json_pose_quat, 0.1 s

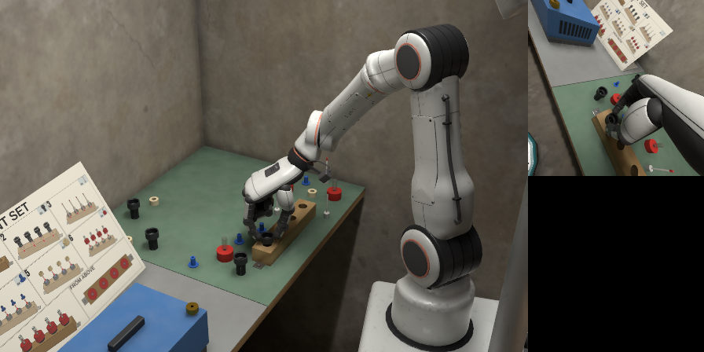R 456 -221 73, 0 0 -100, 93 36 0, 14, tips 21 42 176, 22 91 178, 9 64 89, -15 60 79, -31 60 72. Base. Camera 115 1012 959, 24 -84 -49, -96 -27 -1
{"arm": {"position": [0.456, -0.221, 0.073], "rotation": [0.000, -0.567, -0.824, -0.001], "gripper": 0.014, "thumb": [0.021, 0.042, 0.176], "index": [0.022, 0.091, 0.178], "middle": [0.009, 0.064, 0.089], "ring": [-0.015, 0.060, 0.079], "little": [-0.031, 0.060, 0.072]}, "base": [0.000, 0.000, 0.000]}

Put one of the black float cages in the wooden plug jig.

{"arm": {"position": [0.455, -0.221, 0.067], "rotation": [0.000, -0.566, -0.824, -0.001], "gripper": 0.000, "thumb": [0.022, 0.048, 0.175], "index": [0.022, 0.085, 0.176], "middle": [0.009, 0.063, 0.090], "ring": [-0.015, 0.061, 0.079]}}
